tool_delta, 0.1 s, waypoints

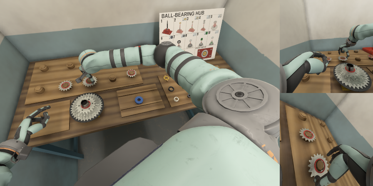R -250 520 417, 0 100 0, -71 0 71, 45, tips 13 0 101, 12 79 102, 5 36 62. L -296 442 152, 46 71 53, 61 18 -77, 0, tips 27 -66 80, 24 -92 102, 4 -34 54. Base. Camera 579, 4 84 54, 100 -5 0

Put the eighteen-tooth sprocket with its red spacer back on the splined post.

R497506504499500500501t499500501i500500500m500500500 L500500500501499499500t500500499i500500500m500500500 B500499500
